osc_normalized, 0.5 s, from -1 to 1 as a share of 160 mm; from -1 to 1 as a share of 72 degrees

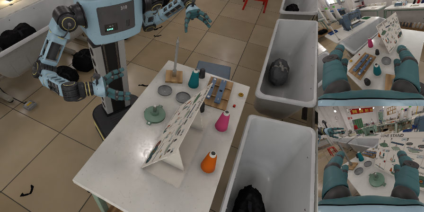R 444 -134 289, 24 97 -7, 94 -25 -21, 112, tips 19 -66 131, 19 66 131, -19 66 131, -19 -66 131. L 282 401 348, 90 -32 -29, -38 -91 -15, 112, tips 19 66 131, 19 -66 131, -19 -66 131, -19 66 131. Base. Camera 1113 -404 942, -55 38 -74, 54 84 3

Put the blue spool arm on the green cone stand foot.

[-0.002, -0.008, 0.000, 0.000, 0.000, 0.000, -1.00, 0.000, 0.000, 0.000, 0.000, 0.000, 0.000, 0.000, 0.000, 0.000, 0.000, 0.000, 0.000, -0.002, -0.009, 0.004, 0.000, 0.000, 0.000, -1.00, 0.000, 0.000, 0.000, 0.000, 0.000, 0.000, 0.000, 0.000, 0.000, 0.000, 0.000, 0.000, 0.017, 0.100, -0.017]
